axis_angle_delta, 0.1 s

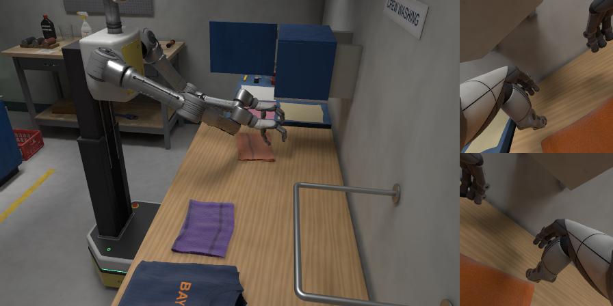R 795 69 896, 42 4 -91, 90 8 42, 59, tips 12 13 134, 25 89 135, 7 88 135, -12 89 131. L 782 259 897, 43 2 -90, -90 -5 -43, 60, tips 12 -12 133, 25 -89 135, 6 -88 135, -11 -89 131. Base. Camera 802 -1524 1749, -13 85 -51, 99 15 1

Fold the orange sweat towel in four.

right position: 0.0 -0.2 0.0; gripper: 6.0; thumb: 0.0 0.0 0.0; index: 0.0 0.1 0.0; middle: 0.0 0.1 0.0; ring: 0.0 0.1 0.0
left position: 0.0 -0.1 0.0; rotation: 0.30 0.95 -0.03 0.4; gripper: 6.0; thumb: 0.0 0.0 0.0; index: 0.0 0.0 0.0; middle: 0.0 -0.1 0.0; ring: 0.0 -0.1 0.0
base: 0.0 0.0 0.0
